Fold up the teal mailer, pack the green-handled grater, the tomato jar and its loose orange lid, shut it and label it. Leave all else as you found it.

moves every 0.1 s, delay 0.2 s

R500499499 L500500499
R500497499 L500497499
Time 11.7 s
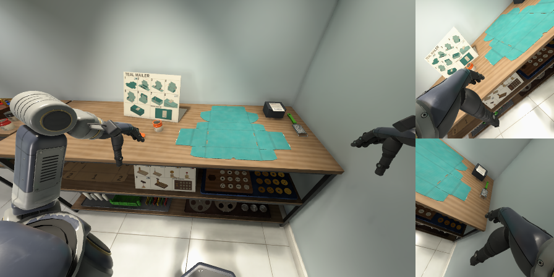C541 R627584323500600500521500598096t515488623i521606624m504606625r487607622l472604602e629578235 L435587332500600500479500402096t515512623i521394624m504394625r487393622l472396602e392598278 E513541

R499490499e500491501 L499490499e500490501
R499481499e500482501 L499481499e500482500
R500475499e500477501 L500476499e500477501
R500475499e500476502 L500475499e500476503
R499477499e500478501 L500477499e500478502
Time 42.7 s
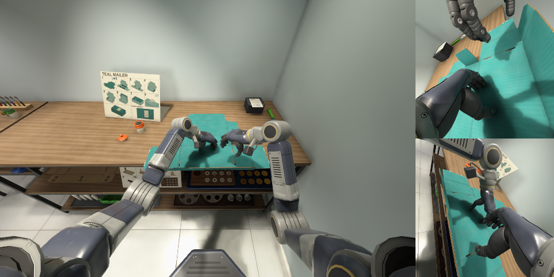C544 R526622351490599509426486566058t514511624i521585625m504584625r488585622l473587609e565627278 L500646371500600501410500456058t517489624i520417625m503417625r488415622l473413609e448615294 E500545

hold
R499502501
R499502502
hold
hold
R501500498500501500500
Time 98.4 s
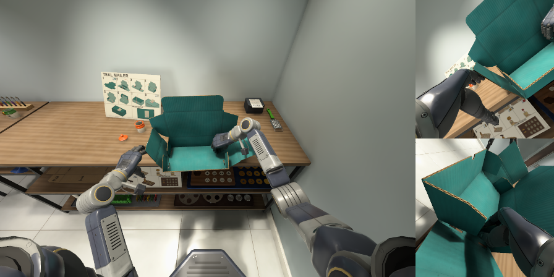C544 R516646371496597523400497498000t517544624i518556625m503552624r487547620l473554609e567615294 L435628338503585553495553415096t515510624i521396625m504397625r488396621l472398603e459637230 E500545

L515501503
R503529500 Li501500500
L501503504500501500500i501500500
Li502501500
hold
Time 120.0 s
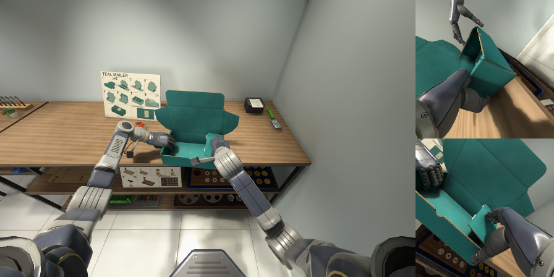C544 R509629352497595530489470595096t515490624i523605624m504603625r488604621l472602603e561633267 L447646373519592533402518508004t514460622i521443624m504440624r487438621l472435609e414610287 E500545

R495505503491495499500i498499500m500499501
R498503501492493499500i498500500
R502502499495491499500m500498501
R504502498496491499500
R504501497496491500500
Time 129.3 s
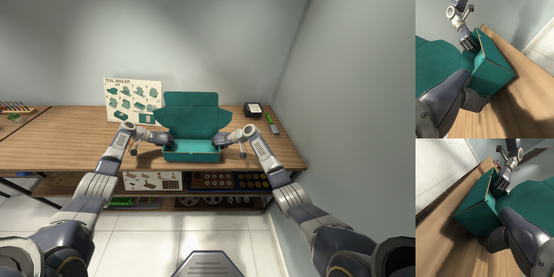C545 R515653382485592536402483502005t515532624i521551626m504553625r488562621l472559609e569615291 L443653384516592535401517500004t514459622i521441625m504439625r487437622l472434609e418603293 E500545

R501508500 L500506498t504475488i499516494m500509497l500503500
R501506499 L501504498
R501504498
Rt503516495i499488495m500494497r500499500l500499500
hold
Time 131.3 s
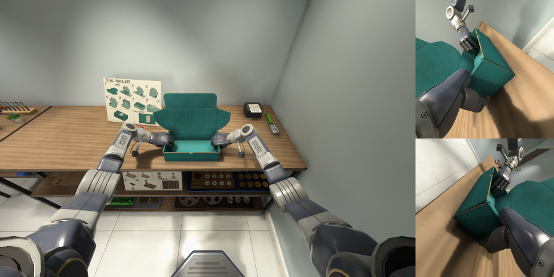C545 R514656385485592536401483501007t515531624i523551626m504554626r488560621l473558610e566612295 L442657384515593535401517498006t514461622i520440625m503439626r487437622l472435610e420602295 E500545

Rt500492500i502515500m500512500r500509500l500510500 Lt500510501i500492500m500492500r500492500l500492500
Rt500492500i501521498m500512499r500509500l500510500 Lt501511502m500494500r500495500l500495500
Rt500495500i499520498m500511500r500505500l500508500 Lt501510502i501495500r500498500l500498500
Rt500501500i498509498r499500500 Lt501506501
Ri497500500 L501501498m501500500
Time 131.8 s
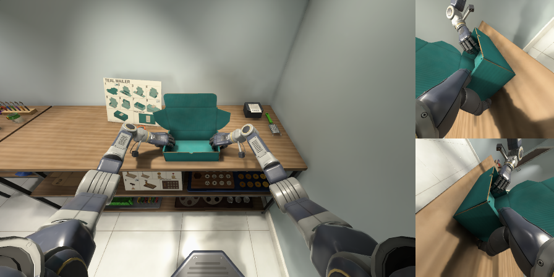C545 R514656385485592536401483501031t515522624i524570625m504567625r488572621l473570610e566612295 L442657385515592535401517498026t514472624i520431625m503430625r487429622l472427610e419602295 E500545

hold
Lt500501500
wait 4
R500499498
hold
hold
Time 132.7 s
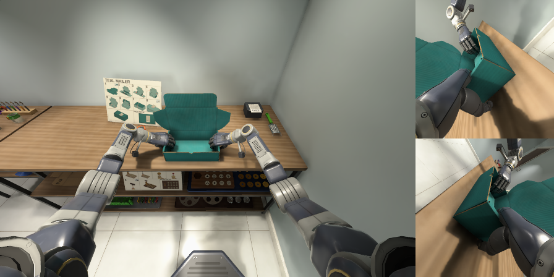C545 R514656385485592536401483501030t515524624i521570625m504569625r487570621l473571610e566612295 L442657385515592535401517498030t515475624i521431625m504430626r487430622l472428610e419602295 E500545

R501495499 L500497498
R501477498 L500479498
R501458498 L501458498
R501448497 L502447498
R500448494499500500500t500495500i500505500m500505500r500505500l500506500 L501448497500499500500t500505500i500495500m500496500r500495500l500496500
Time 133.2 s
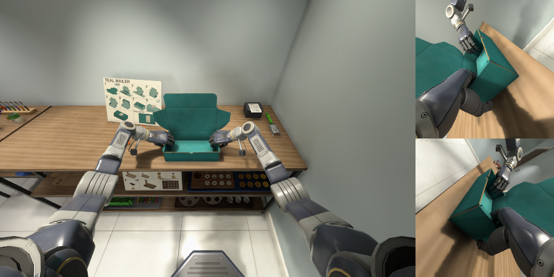C545 R515650384484592536401483501030t515524624i521570625m504569625r487570621l473571610e567612294 L442651384515592535401517498030t515475624i521431625m504430626r487430622l472428610e418602294 E500545

R498459481497503500500 L499455489499495499500t500507500i500494500m500494500r500494500l500494500
R496474464495505499500 L498463480497491498500e484508483
R495487452493506498500 L497473471496487497500
R495494447492507499500e508520477 L497481467496484497500
R495498446492508499500 L497485467495483497500
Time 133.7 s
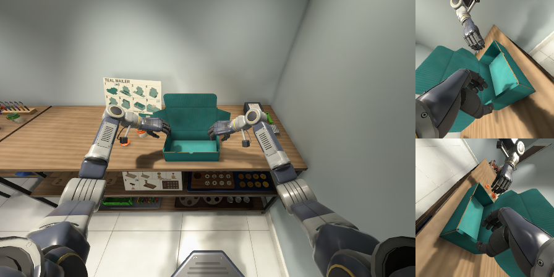C545 R513628370488594531402485509040t515520624i521574625m504574625r487575621l473577610e572614291 L441625377512593534403519484042t515482624i521425625m504425626r487424622l472422610e409605286 E500545

R495498447492508499500 L497485468495484497500
R495498448492507499500 L497486467495484497500
R495499447492507498500 L497486467495484497500
R494498446492507498500 L496485467494484497500
R494498446491507498500 L496485467494483497500
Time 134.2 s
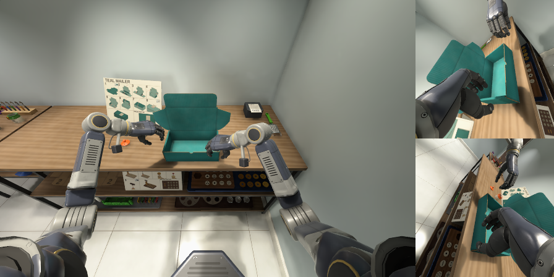C545 R511627341494598519404490525040t515520624i521575625m504574625r487575621l473577610e573626277 L438618359507595529414521453042t515482624i521425625m504424626r487424622l472422610e408616271 E500545

R495498447491507499500 L496485467495483497500e499508481
R495499447492507499500 L496485468495484497500
R495498447492507498500 L496486468495484497500
R496498451492507498500 L497486467495484497500
R498499470 L496485467495484497500
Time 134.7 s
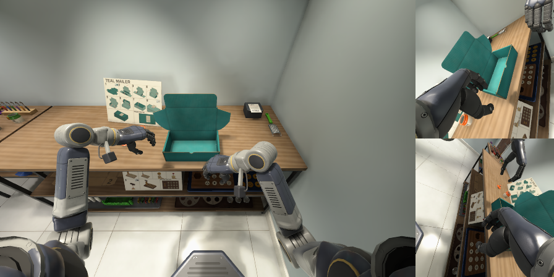C545 R508627314498600506408496538040t515520624i521575625m504574625r487575621l473577610e569632266 L436611343505597523432520429042t515482624i521425625m504424626r487424622l472422610e408620263 E500545

R499500490498501500500 L496485468494483497500
R500500499499500500500 L496486468494483497500
L496487470495485498500e489495494
L499492481497491499500e489494495
L500497493
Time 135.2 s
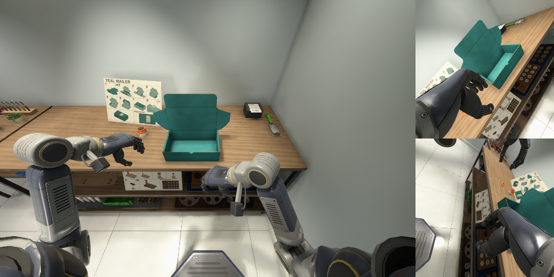C545 R508627304500600500410500543040t515520624i521575625m504574625r487575621l473577610e566634260 L434603325505599515460516410042t515482624i521425625m504424626r487424622l472422610e408623258 E500545

hold
hold
hold
hold
L502498498
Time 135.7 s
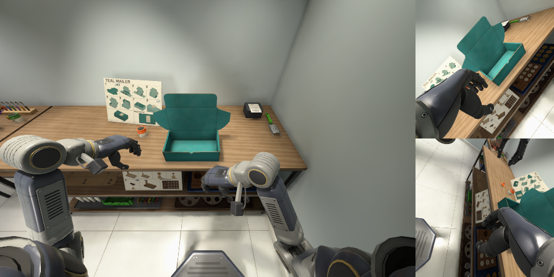C545 R508626304500600500410500543040t515520624i521575625m504574625r487575621l473577610e567634261 L433602322505599514464514408042t515482624i521425625m504424626r487424622l472422610e405621256 E500545

hold
hold
hold
L501499499 B500500498
B501500493
B503499485
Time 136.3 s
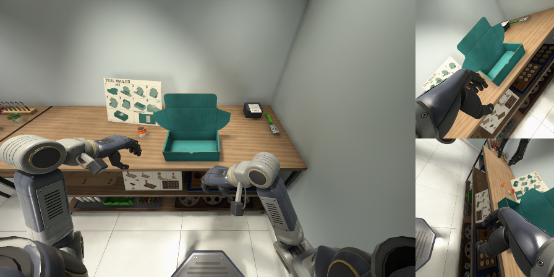C545 R508626304500600500410500543040t515520624i521575625m504574625r487575621l473577610e567634261 L434602322505599514464514408042t515482624i521425625m504424626r487424622l472422610e405621257 E500545

B504498476
B505498468
B506498461
B508498454
B509497448
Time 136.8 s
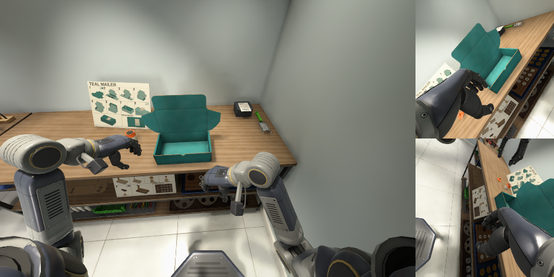C545 R508627304500600500410500543040t515520624i521575625m504574625r487575621l473577610e567634261 L434602322505599514464514408042t515482624i521425625m504424626r487424622l472422610e405621257 E500545

B509496442
B510496436
L502499499500500500500 B511496431
B512496427
B512495424
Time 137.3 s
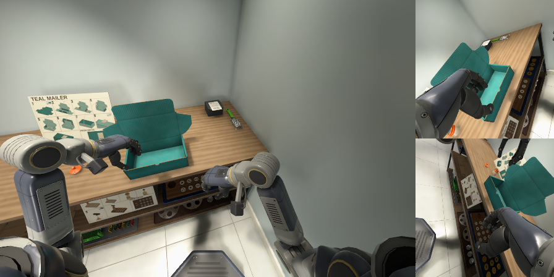C545 R508626304500600500410500543040t515520624i521575625m504574625r487575621l473577610e565634262 L434602322505599514464514408042t515482624i521425625m504424626r487424622l472422610e404621254 E500545

B512495421
B513495420
B513495419
B513495419
B513495419
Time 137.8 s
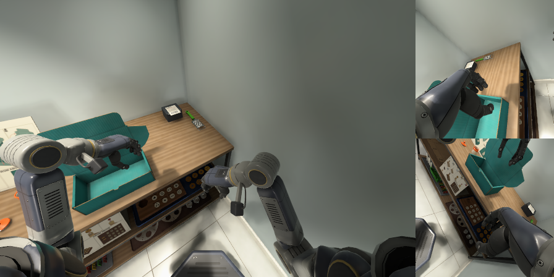C545 R508626304500600500410500543040t515520624i521575625m504574625r487575621l473577610e567634261 L434602322505599513464514408042t515482624i521425625m504424626r487424622l472422610e405621257 E500545

B513495420
B512495423
B511495426
B511495430
B511496434
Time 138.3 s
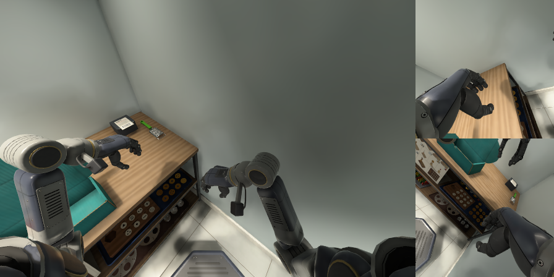C545 R508627304500600500410500543040t515520624i521575625m504574625r487575621l473577610e565634262 L434602322505599513464514408042t515482624i521425625m504424626r487424622l472422610e404621253 E500545

B510497439
B509497445
B507497452
B506497459
B505498466
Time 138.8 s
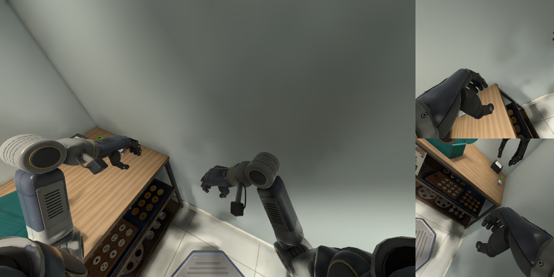C545 R508627304500600500410500543040t515520624i521575625m504574625r487575621l473577610e566634261 L434602322505599513464514408042t515482624i521425625m504424626r487424622l472422610e404621254 E500545

B505499474
B503499481
B502499489
hold
hold
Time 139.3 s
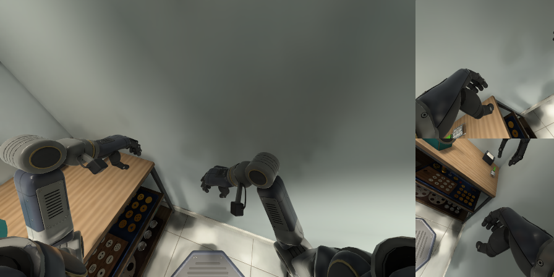C545 R508627304500600500410500543040t515520624i521575625m504574625r487575621l473577610e567634260 L434602322505599513464514408042t515482624i521425625m504424626r487424622l472422610e405621256 E500545

hold
hold
hold
hold
E505500
E526500
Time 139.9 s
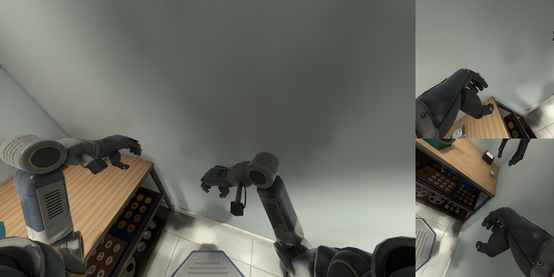C545 R508626304500600500410500543040t515520624i521575625m504574625r487575621l473577610e567634261 L434602322505599513464514408042t515482624i521425625m504424626r487424622l472422610e405621257 E500545

E558500
E591500
E614500
E621500
E610500
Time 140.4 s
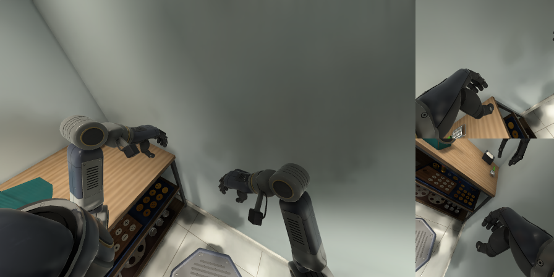C545 R527626300500600500424500565040t515520624i521575625m504574625r487575621l473577610e573634243 L461602337508599512441514420042t515482624i521425625m504424626r487424622l472422610e416621281 E515545

E582500
hold
hold
hold
hold
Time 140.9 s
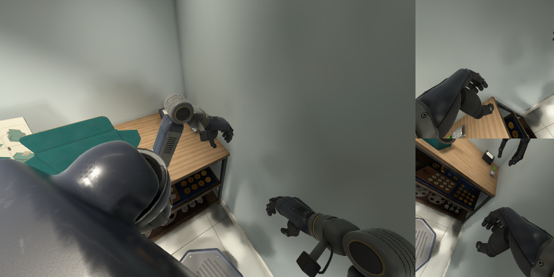C545 R558626280500600500462500593040t515520624i521575625m504574625r487575621l473577610e572634208 L515602343513599507411514456042t515482624i521425625m504424626r487424622l472422610e450621315 E543545

hold
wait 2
B501502500
B506510500
B514523500
B522535499
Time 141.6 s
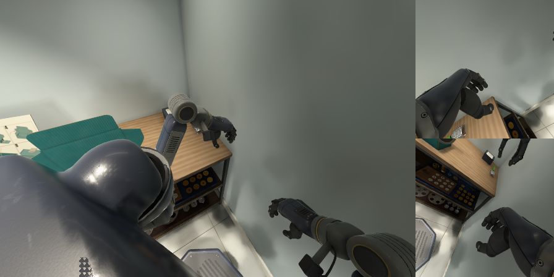C544 R558626279500600500464500593040t515520624i521575625m504574625r487575621l473577610e571634209 L517601343513599507411514457042t515482624i521425625m504424626r487424622l472422610e451621317 E543545

B528543499
B530547500
B529547500
B526541499
B520532499
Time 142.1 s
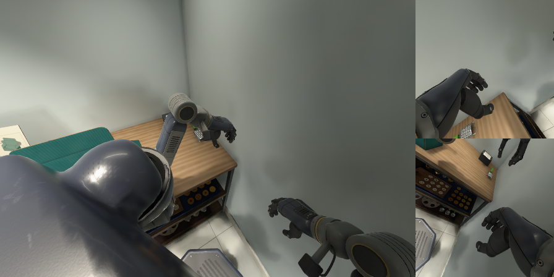C545 R558627279500600500464500593040t515520624i521575625m504574625r487575621l473577610e572634207 L517602343513599506411514457042t515482624i521425625m504424626r487424622l472422610e451621315 E543545

B512520500
hold
hold
hold
hold
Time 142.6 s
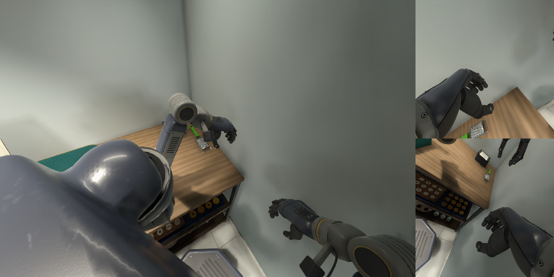C545 R559626278500600500464500593040t515520624i521575625m504574625r487575621l473577610e572634205 L517602342513599506411514457042t515482624i521425625m504424626r487424622l472422610e452620314 E543545

hold
hold
hold
hold
hold
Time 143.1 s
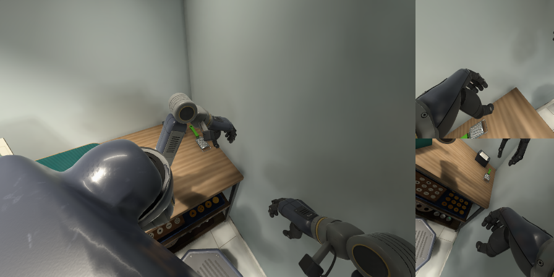C545 R558627279500600500464500593040t515520624i521575625m504574625r487575621l473577610e572634207 L517602343513599506411514457042t515482624i521425625m504424626r487424622l472422610e451621315 E543545

hold
L492513516500500501500
L485527533499499502500
L482532539499499502500
L481531539499499502500
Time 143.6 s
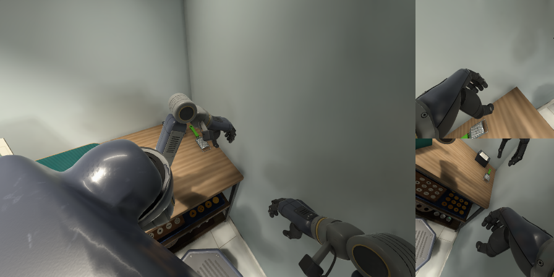C544 R558626279500600500464500593040t515520624i521575625m504574625r487575621l473577610e572634208 L516604346512599507411514457042t515482624i521425625m504424626r487424622l472422610e451622314 E543545

L481531538499499502500
L482531538500499502500
L482530538500499502500
L482530538500499502500e494495505
L483530538500499502500
